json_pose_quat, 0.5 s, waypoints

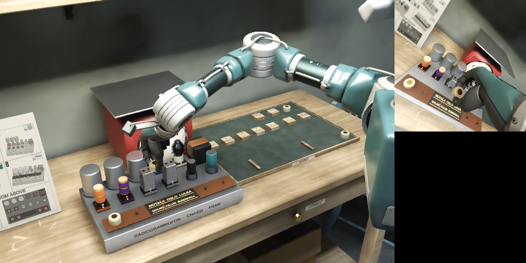R 606 -71 192, 0 0 -100, 72 -69 0, 24, tips 15 27 124, 24 65 125, 6 67 125, -10 43 56, -22 42 51. Base. Camera 233 736 779, 26 -83 -49, -96 -28 -3
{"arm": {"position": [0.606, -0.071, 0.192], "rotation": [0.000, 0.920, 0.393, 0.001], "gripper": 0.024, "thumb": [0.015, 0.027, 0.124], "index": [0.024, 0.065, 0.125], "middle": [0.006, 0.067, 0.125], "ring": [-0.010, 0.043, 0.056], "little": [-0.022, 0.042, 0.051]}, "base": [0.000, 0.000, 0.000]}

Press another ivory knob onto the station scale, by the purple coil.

{"arm": {"position": [0.648, -0.012, 0.131], "rotation": [0.003, 0.922, 0.387, 0.001], "gripper": 0.009, "thumb": [0.016, 0.039, 0.121], "index": [0.023, 0.060, 0.123], "middle": [0.006, 0.061, 0.123]}}
